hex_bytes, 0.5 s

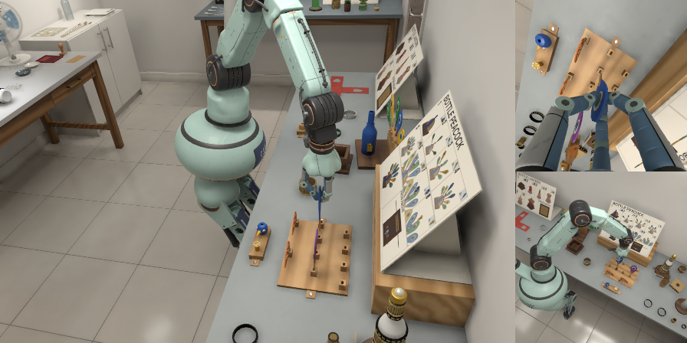R 114 693 818, 0 100 -1, 97 0 -23, 0, tips 0 -9 146, 5 4 146, -5 4 146. Base. Camera 1650, -4 59 81, 100 8 0

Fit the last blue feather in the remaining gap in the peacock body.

B0296A5D180275B7D7DB4800800800800800800800800800800800800
